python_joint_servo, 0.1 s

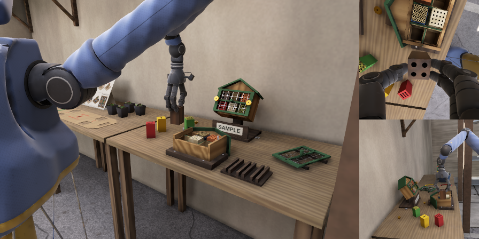R joints 6 124 -3 132 -68 28 -23, 462 -532 218, -1 1 -100, -92 39 1, 44, tips 0 -34 177, 15 32 178, -15 33 178. Torso joints 590. Base. Camera -648 -688 480, 95 12 -28, 13 -99 -1
arm.servo_j([0.102, 2.168, -0.051, 2.300, -1.190, 0.485, -0.398])
arm.gripper.move(0.044)
arm.move_thumb(0.000, -0.034, 0.177)
arm.move_index(0.015, 0.032, 0.178)
arm.move_middle(-0.015, 0.033, 0.178)
torso.move(0.590)
base.move(0.000, 0.000, 0.000)

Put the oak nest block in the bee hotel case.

arm.servo_j([0.190, 2.155, -0.168, 2.248, -1.236, 0.476, -0.420])
arm.gripper.move(0.029)
arm.move_thumb(0.000, -0.018, 0.172)
arm.move_index(0.015, 0.019, 0.175)
arm.move_middle(-0.015, 0.021, 0.174)
